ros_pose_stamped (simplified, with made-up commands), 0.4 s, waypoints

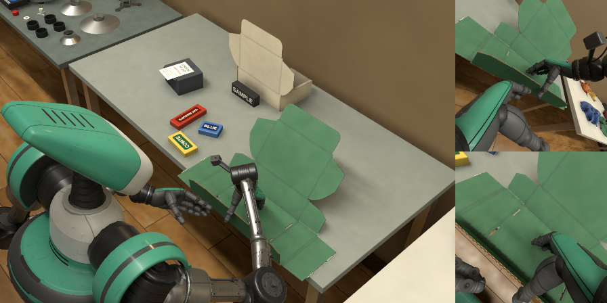R 505 6 818, -33 5 -94, 92 23 -31, 96, tips 16 -12 123, 21 105 124, 3 113 124, -13 107 121, -27 102 104. L 376 48 862, 10 -98 -19, -92 -16 35, 96, tips 15 13 123, 21 -104 125, 2 -111 124, -12 -107 121, -28 -104 102. Base. Camera -233 -795 2066, 48 56 -68, 76 -65 1
right_pose: {position: {x: 0.5053, y: 0.0056, z: 0.8179}, orientation: {x: -0.614, y: -0.771, z: 0.086, w: 0.145}}
right_gripper: {position: 0.0960}
right_thumb: {thumb_x: 0.0157, thumb_y: -0.0121, thumb_z: 0.1231}
right_index: {index_x: 0.0211, index_y: 0.1049, index_z: 0.1245}
right_middle: {middle_x: 0.0034, middle_y: 0.1127, middle_z: 0.1240}
right_ring: {ring_x: -0.0125, ring_y: 0.1066, ring_z: 0.1213}
right_little: {little_x: -0.0274, little_y: 0.1018, little_z: 0.1036}
left_pose: {position: {x: 0.3758, y: 0.0485, z: 0.8620}, orientation: {x: 0.656, y: -0.405, z: 0.390, w: 0.504}}
left_gripper: {position: 0.0960}
left_thumb: {thumb_x: 0.0152, thumb_y: 0.0126, thumb_z: 0.1226}
left_index: {index_x: 0.0212, index_y: -0.1044, index_z: 0.1247}
left_middle: {middle_x: 0.0024, middle_y: -0.1108, middle_z: 0.1242}
left_ring: {ring_x: -0.0124, ring_y: -0.1069, ring_z: 0.1214}
left_little: {little_x: -0.0280, little_y: -0.1043, little_z: 0.1021}
base: {forward: 0.0000, left: 0.0000, turn_left: 0.000}

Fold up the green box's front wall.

right_pose: {position: {x: 0.5054, y: 0.0040, z: 0.8086}, orientation: {x: -0.612, y: -0.768, z: 0.099, w: 0.159}}
right_thumb: {thumb_x: 0.0147, thumb_y: -0.0121, thumb_z: 0.1231}
right_index: {index_x: 0.0212, index_y: 0.1057, index_z: 0.1245}
right_middle: {middle_x: 0.0040, middle_y: 0.1139, middle_z: 0.1249}
right_ring: {ring_x: -0.0129, ring_y: 0.1074, ring_z: 0.1217}
right_little: {little_x: -0.0280, little_y: 0.1048, little_z: 0.1013}
left_pose: {position: {x: 0.3768, y: 0.0490, z: 0.8589}, orientation: {x: 0.655, y: -0.405, z: 0.387, w: 0.506}}
left_thumb: {thumb_x: 0.0151, thumb_y: 0.0122, thumb_z: 0.1226}
left_index: {index_x: 0.0220, index_y: -0.1054, index_z: 0.1244}
left_middle: {middle_x: 0.0041, middle_y: -0.1068, middle_z: 0.1255}
left_ring: {ring_x: -0.0124, ring_y: -0.1073, ring_z: 0.1213}
left_little: {little_x: -0.0278, little_y: -0.1045, little_z: 0.1016}
base: {forward: -0.0003, left: 0.0000, turn_left: 0.000}
